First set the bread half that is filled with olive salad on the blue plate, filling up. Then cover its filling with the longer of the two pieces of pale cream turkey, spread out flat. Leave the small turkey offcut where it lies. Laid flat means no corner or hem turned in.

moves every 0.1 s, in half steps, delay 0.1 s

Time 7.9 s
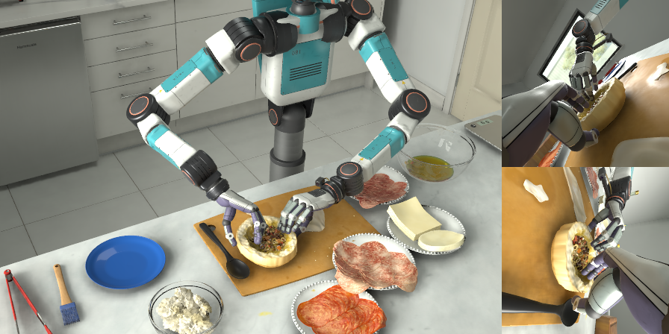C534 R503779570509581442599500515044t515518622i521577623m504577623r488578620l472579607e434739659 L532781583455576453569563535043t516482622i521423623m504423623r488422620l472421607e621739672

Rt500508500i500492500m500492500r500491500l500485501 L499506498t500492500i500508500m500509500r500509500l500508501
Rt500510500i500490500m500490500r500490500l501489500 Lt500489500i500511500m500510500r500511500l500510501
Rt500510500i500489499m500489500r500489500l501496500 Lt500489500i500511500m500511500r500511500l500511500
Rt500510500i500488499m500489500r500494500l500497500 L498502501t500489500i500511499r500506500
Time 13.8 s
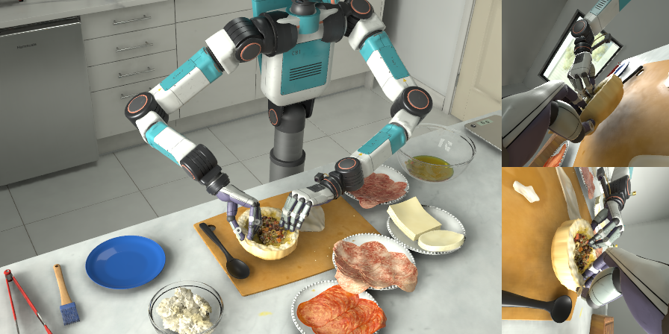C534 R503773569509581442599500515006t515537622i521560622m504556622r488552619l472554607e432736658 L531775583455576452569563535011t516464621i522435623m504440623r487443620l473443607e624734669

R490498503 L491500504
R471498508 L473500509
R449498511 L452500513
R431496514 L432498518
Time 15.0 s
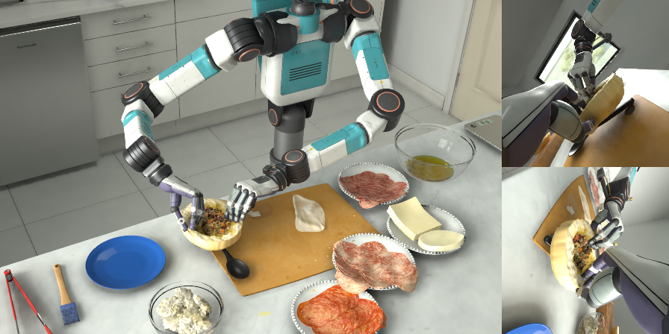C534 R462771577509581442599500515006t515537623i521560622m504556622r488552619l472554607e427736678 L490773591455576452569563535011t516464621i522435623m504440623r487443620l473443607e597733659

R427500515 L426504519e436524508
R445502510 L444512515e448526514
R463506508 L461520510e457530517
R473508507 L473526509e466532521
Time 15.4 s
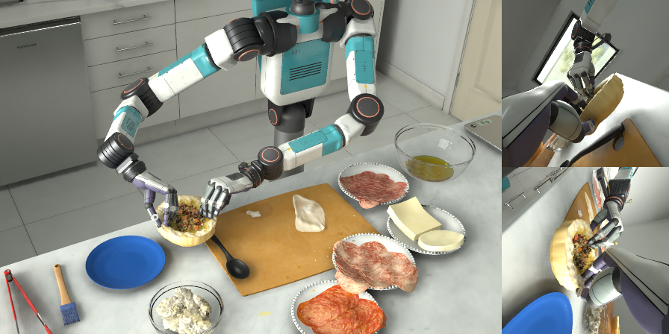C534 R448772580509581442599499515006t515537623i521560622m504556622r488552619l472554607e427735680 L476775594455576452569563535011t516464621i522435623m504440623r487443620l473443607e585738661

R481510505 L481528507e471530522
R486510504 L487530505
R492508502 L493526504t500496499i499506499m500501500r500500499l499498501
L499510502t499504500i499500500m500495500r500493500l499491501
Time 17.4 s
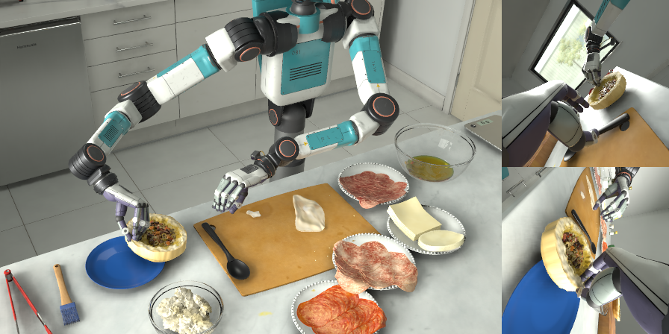C534 R431773566505581441600500507006t515537622i521559622m504556622r488552619l472553607e427730664 L493770594463583459570554546044t515482622i521423623m504423623r488423619l473421607e603734661

R469504469501510502500 L571510479515492494500e544480501
R470506471501510502500 L568514482513494495500e539478500
R468508473500510500500r500499500 L559520487509496496500e533490506
R472510478500508500500 L547524490505496497500e523500508
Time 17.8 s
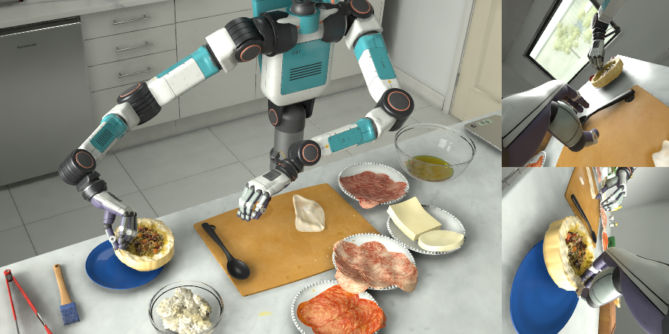C534 R423774559500581441600500500006t515537623i521559622m504556622r488552619l472553607e428728656 L509773589469589466570546554044t515482622i521423623m504423623r488423619l473421607e611731662

R473510482498506501500 L535526493e517504508
R473514484498506501500 L530528496
R476514486500506500500 L520522499
R478514487 L508510500
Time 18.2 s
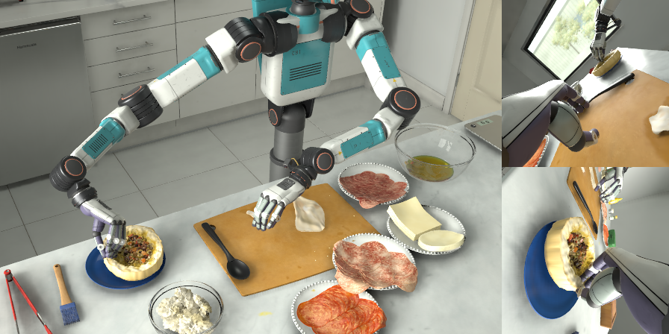C534 R417777555497581441600500495006t515537623i521559622m504556622r488551619l472553607e430726650 L517779588470590467570544556044t515482622i521423623m504423623r488423619l473421607e614732663

R483510490500502500500t500500499i501500500m500502501r500502501l500502500
R491504496t500494500i500506501m500509501r499511501l499508501
Rt500487500i500512501m500512500r499523502l499518501
Rt500485500i500514501m500515500r500516500
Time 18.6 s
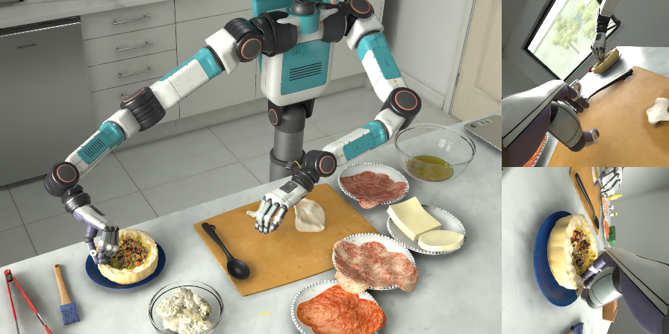C534 R414779553497581441600499494012t515534622i521562623m504561623r487557620l472558608e432725646 L517780588470590467570544556044t515482622i521423623m504423623r488423619l473421607e614732663

Ri500513500m500511500r501508499
Ri500507499r501505498l501508499
Ri500502499
Ri500499499
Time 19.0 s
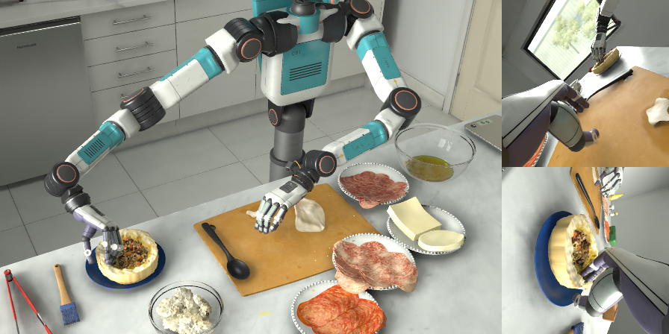C534 R414779553497581441600500494038t515521622i521576624m504574623r488572620l472573608e432725646 L517780588470590467570544556044t515482622i521423623m504423623r488423619l473421607e614732663

hold
Ri500499500
R500498500
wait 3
R500496500
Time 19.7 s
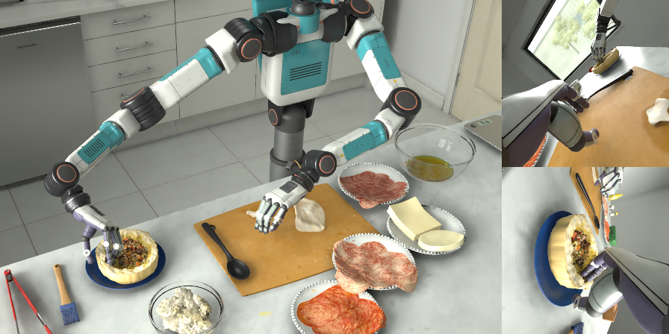C534 R414779553497581441600500494038t515521622i521574623m504574623r488574619l472576608e432725646 L517780588470590467570544556044t515482622i521423623m504423623r488423619l473421607e614732663

hold
hold
hold
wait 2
R500480508 L500512500
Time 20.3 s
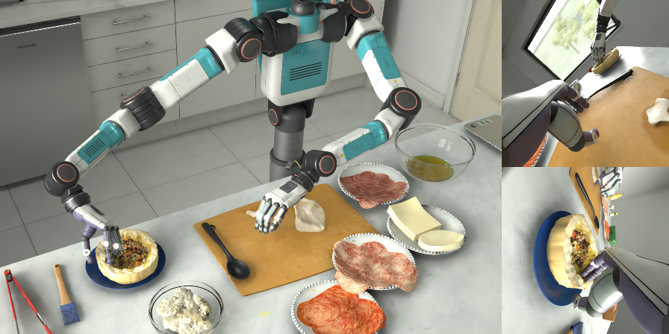C534 R414779553497581441600500494038t515521622i521574623m504574623r488574619l472576608e432725646 L517780588470590467570544556044t515482622i521423623m504423623r488423619l473421607e614732663

R502460514t500499500i500501500m500502500r500502500l500502500 L500524500
R507450519502498499500t500495500i500505500m500505500r500505500l500505499 L496526501
R516448523506496498500t500494500i500506500m500506500r500506500l500506499e476482533 L492522500
R532456529510490497500 L484516496e478516502
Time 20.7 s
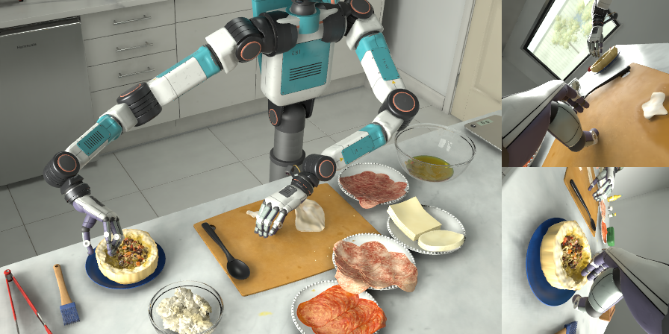C534 R415770556497581442600500494044t515518622i521577623m504577623r488577619l472579607e427723653 L517784588470589467570544556041t514480621i521423623m504423623r488423619l473421607e612734664

R548470535515486494500 L477514492e471516501
R557482537518482491500 L472512489t502505502e468512498
R563488537520480491500 L475512490t503507502
R565490537520480491500 L477508492
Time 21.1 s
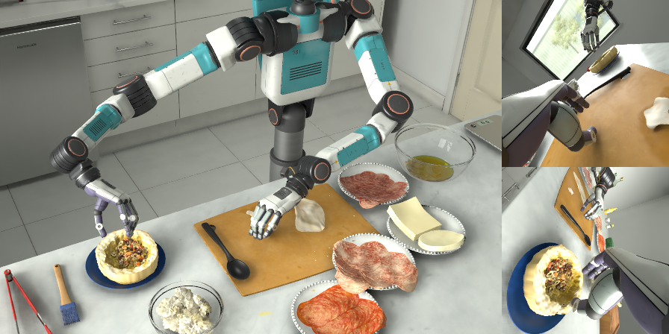C534 R427764565507587452600495505050t514515622i521580623m504580623r488581619l472582606e425721657 L512784586470590467570544556039t513477620i521423623m504423623r488423619l473421607e607735663

R563490537521480492500 L480502493t503509503
R563490535521482492500 L487490497t504508503
R561490534520482491500 L496480501t504507502
R551490530516484492500e499492496 L501482502
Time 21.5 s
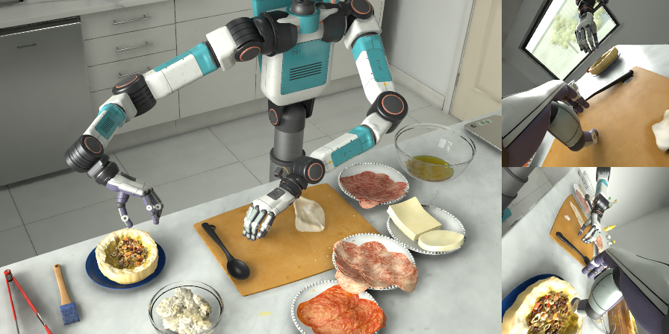C534 R442763573518593468598487518050t514515622i521580623m504580623r488581619l472582606e425722658 L509782585470590468570543556046t516485623i521423623m504423623r488423619l473421607e605734662

R539490521511488495500e497490497 Lt499498499
R520496511 Lt498496499
Lt498496499
hold
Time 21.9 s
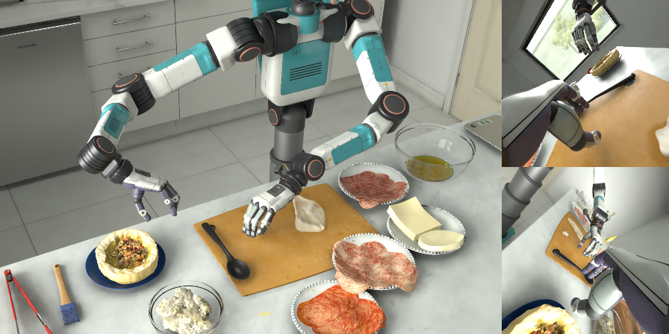C534 R449761577523594476596483524050t514515622i521580623m504580623r488581619l472582606e424721658 L509781585470590467570544556045t516484623i521423623m504423623r488423619l473421607e605734662

hold
L516484504
L532468510
L550456516
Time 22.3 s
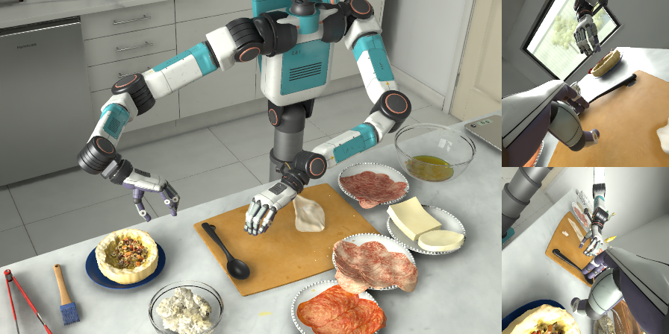C534 R448761577523594476596483524050t514515622i521580623m504580623r488581619l472582606e424721657 L512777586470590467570544556044t515483622i521423623m504423623r488423619l473421607e610733662

R501498502 L565452520
L578460523499502496500
R501500502502500499500 L587476525498504494500
L593492525497504495500
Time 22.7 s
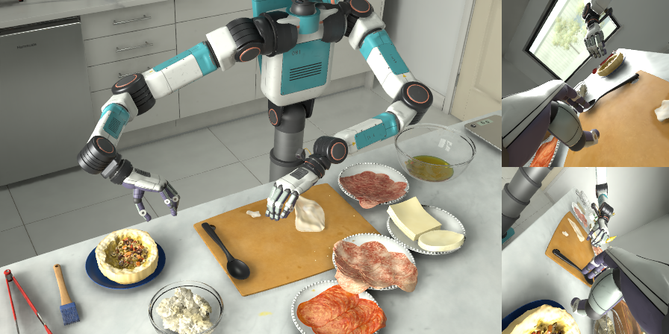C534 R449761577523594477596482524050t514515622i521580623m504580623r488581619l472582606e424721657 L529769591472590466572543555044t515483622i521423623m504423623r488423619l473421607e627726666

L593504525497504495500
L594508527497504495500
L593506525497504495500
L593506525498504492500
